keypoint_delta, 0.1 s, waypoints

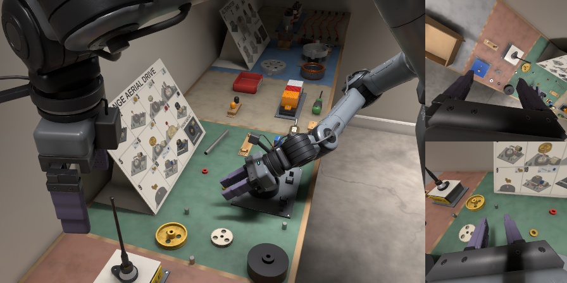R 28 669 760, -85 53 -6, -8 0 100, 36. L -157 314 357, -8 99 8, -1 -8 100, 94. Base. Camera 750, -1 57 82, 100 1 0

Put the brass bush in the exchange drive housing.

R496482541519500462497500459 L500500501 B500500500
